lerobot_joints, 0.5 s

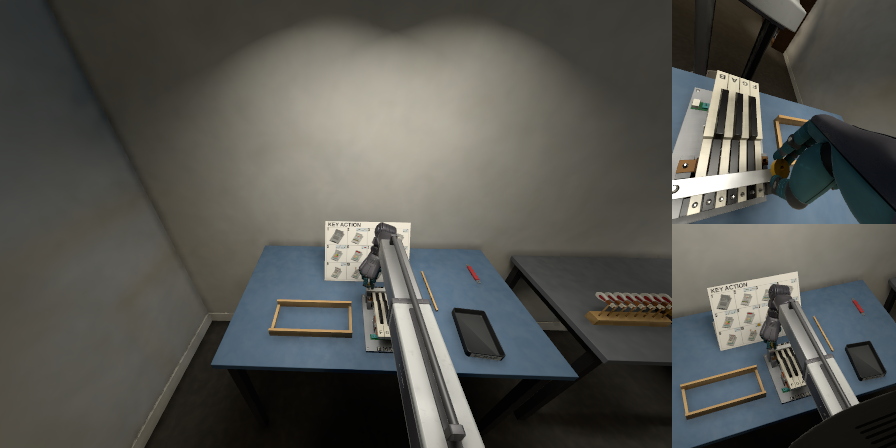R joints 0 88 248 20 -113 -140, 693 39 136, 6 -5 -100, -80 60 -8, 18, tips 13 28 122, 24 60 122, 5 63 123, -8 29 64, -17 31 57. Torso joints 693. Base. Camera 43 174 872, 83 2 -56, 3 -100 0
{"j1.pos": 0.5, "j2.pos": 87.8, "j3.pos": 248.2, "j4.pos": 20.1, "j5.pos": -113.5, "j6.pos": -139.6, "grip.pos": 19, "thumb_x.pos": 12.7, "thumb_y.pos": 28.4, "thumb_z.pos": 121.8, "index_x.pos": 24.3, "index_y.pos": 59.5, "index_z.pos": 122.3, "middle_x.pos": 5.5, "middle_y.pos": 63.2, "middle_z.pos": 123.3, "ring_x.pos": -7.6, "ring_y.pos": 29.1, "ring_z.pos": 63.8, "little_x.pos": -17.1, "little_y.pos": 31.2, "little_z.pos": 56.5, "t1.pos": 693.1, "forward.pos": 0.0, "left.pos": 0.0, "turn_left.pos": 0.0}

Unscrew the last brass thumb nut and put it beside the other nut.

{"j1.pos": 11.0, "j2.pos": 88.2, "j3.pos": 186.4, "j4.pos": 21.7, "j5.pos": -113.2, "j6.pos": -136.8, "grip.pos": 3, "thumb_x.pos": 17.0, "thumb_y.pos": 49.8, "thumb_z.pos": 113.9, "index_x.pos": 22.3, "index_y.pos": 50.5, "index_z.pos": 120.3, "middle_x.pos": 5.8, "middle_y.pos": 50.8, "middle_z.pos": 118.1, "ring_x.pos": -7.8, "ring_y.pos": 29.4, "ring_z.pos": 62.4, "little_x.pos": -16.6, "little_y.pos": 31.2, "little_z.pos": 57.3, "t1.pos": 693.1, "forward.pos": 0.0, "left.pos": -0.1, "turn_left.pos": 0.0}
